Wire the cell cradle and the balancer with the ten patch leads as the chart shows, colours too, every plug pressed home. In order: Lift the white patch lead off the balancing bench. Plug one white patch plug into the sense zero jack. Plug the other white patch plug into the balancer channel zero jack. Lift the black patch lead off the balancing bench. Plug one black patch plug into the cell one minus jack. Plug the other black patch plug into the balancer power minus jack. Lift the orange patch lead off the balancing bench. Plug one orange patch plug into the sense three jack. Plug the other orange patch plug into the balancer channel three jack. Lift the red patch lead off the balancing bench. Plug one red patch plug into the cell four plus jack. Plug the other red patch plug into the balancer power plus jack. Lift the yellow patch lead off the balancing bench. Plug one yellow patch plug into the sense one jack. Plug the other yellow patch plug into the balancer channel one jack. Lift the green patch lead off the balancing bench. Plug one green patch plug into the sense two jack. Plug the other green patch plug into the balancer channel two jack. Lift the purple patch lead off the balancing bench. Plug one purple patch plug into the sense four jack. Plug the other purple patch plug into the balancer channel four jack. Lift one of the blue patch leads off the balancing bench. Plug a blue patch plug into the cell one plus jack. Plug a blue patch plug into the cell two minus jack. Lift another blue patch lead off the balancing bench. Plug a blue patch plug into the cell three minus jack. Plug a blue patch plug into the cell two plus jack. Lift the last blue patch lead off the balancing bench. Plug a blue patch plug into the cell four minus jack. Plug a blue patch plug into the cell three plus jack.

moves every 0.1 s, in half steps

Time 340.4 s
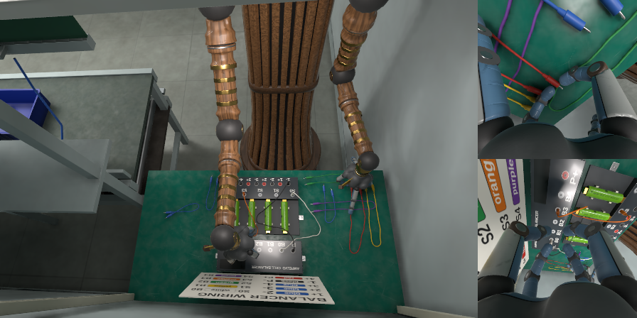C566 R469802283515599503558489581040t500470679i530500679m500530679r471500679e462746385 L600864360498600494402499521020t500519662i643500660m500480663r354500657e586777466

L501496512t500506505
L501486514
L503484522
L505488530t500499499m500500499
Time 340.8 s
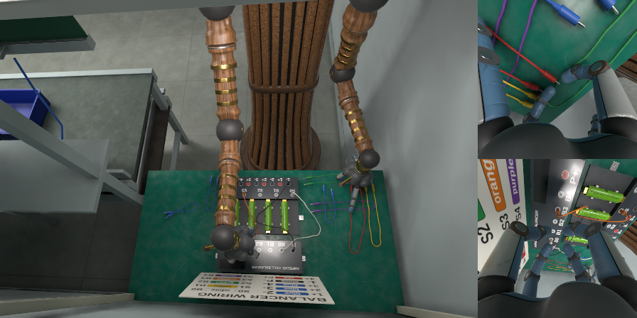C566 R470802283515599503558489581040t500470679i530500679m500530679r471500679e462746385 L601862363498600495402499521025t500524666i643500660m500480664r354500657e586777469

L508496544t500496497
L510502552t500496497
L508506540
L505510522t500499499
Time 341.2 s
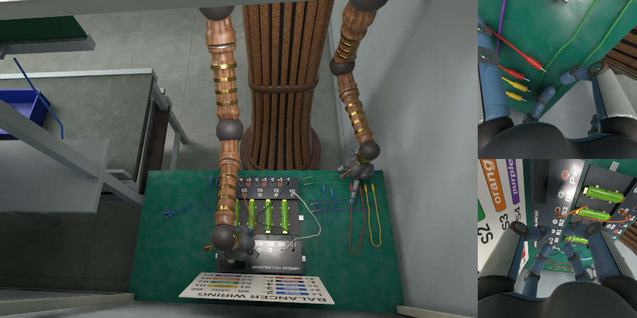C566 R470802283515599503558489581040t500470679i530500679m500530679r471500679e462746385 L603862372498600495402500522021t500521663i643500660m500480663r354500657e587775478

L500512504
L498510490
L495504480
L493500476
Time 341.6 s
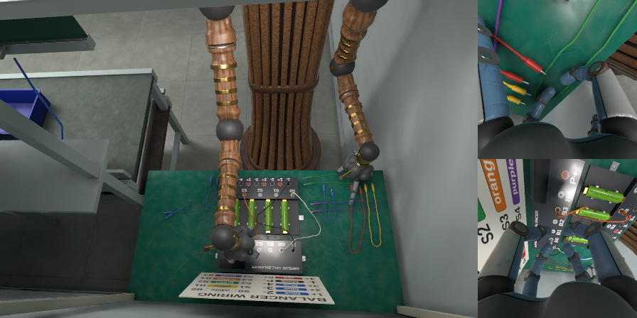C566 R470802283515599503558489581040t500470679i530500679m500530679r471500679e462746385 L603865370498600495402499522021t500520663i643500660m500480663r354500657e587776475

R498498504 L493498474
L493498474
L493498474
L493498472
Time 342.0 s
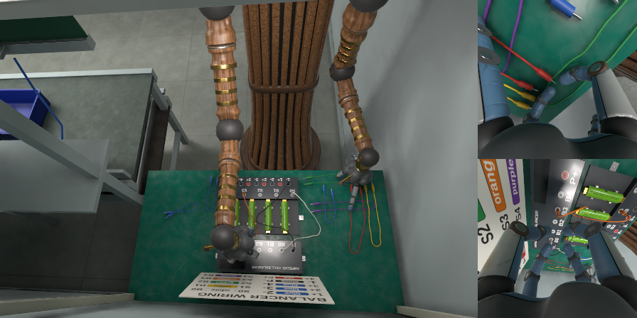C566 R469802283515599503558489581040t500470679i530500679m500530679r471500679e462746385 L601865364498600495402499521021t500520663i643500660m499480663r354500657e586776469

L493498474
L495498474
L497500484m502500501
L498498496
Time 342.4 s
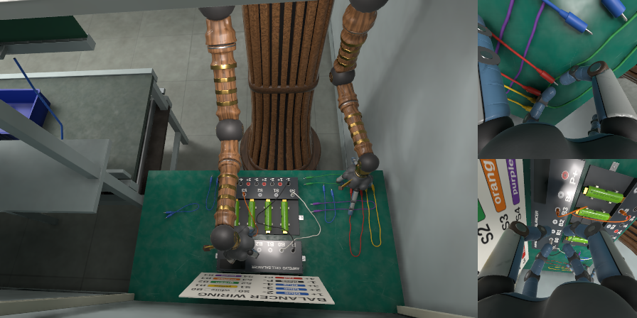C566 R469802283515599503558489581040t500470679i530500679m500530679r471500679e462746385 L600865359498600495402499521021t500520663i643500660m498480662r354500657e585777464

L500498508
L501498516
L503502514m501500500
L502504510
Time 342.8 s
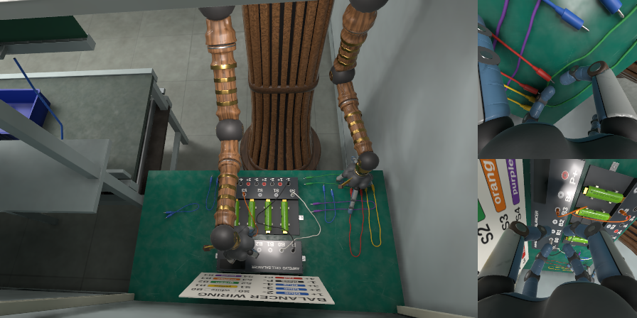C566 R469802283515599503558489581040t500470679i530500679m500530679r471500679e462746385 L600865361498600495402500522021t500520663i643500660m501480663r354500657e586777466

L500504506m499500500
Lm498499500
hold
Lm498499501
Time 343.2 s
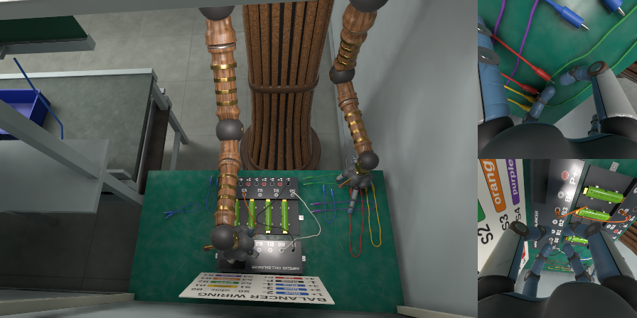C566 R469802283515599503558489581040t500470679i530500679m500530679r471500679e462746385 L600865361498600495402499522020t500520662i643500660m501480662r354500657e586777467

hold
Lt500501501m498498501
hold
L500500504m498498502
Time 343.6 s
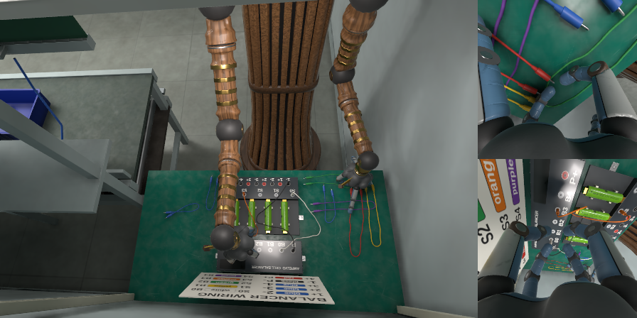C566 R469802283515599503558489581040t500470679i530500679m500530679r471500679e462746385 L600865361498600495402499522020t500520662i643500660m500480662r354500657e586777467

L500492504t500501502
L500486500
L498488492t500501500
L497494484t500500499m501501499
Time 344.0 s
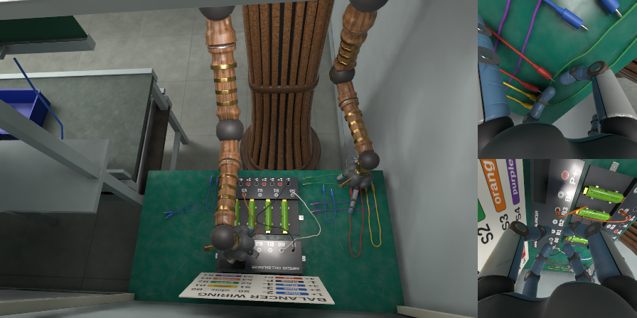C566 R469802283515599503558489581040t500470679i530500679m500530679r471500679e462746385 L600863360498600495402499522022t500521664i643500660m499479664r354500657e586777466

L495498480
L495500480
L495498480
L497500484
